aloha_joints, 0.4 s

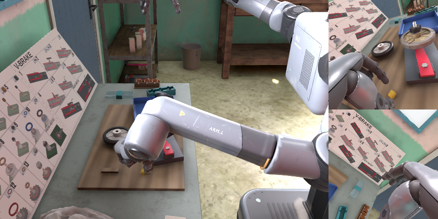R joints 84 71 -39 89 -103 96 -146, 575 -193 332, 0 0 -100, 100 0 0, 96, tips 17 -13 122, 29 106 123, 6 107 125, -18 107 121. L joints 38 65 -23 86 105 -73 -28, 610 307 51, -14 -23 -96, -66 74 -8, 16, tips 17 -24 124, 26 -69 125, 6 -44 74, -13 -40 66. Torso joints 469. Camera 522 952 581, 4 -87 -49, -100 -3 -1
[0.666, 1.140, -0.402, 1.492, 1.832, -1.279, -0.492, 0.17, 0.017, -0.024, 0.124, 0.026, -0.069, 0.125, 0.006, -0.044, 0.074, -0.013, -0.040, 0.066, 1.460, 1.232, -0.679, 1.561, -1.791, 1.676, -2.541, 1.00, 0.017, -0.013, 0.122, 0.029, 0.106, 0.123, 0.006, 0.107, 0.125, -0.018, 0.107, 0.121, 0.469]

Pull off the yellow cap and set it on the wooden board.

[0.461, 1.338, -0.405, 1.706, 1.754, -0.915, 0.382, 0.17, 0.017, -0.024, 0.124, 0.026, -0.069, 0.125, 0.006, -0.044, 0.074, -0.013, -0.040, 0.067, 1.457, 1.234, -0.679, 1.564, -1.792, 1.673, -2.540, 1.00, 0.017, -0.013, 0.122, 0.029, 0.106, 0.124, 0.006, 0.107, 0.125, -0.018, 0.107, 0.121, 0.470]
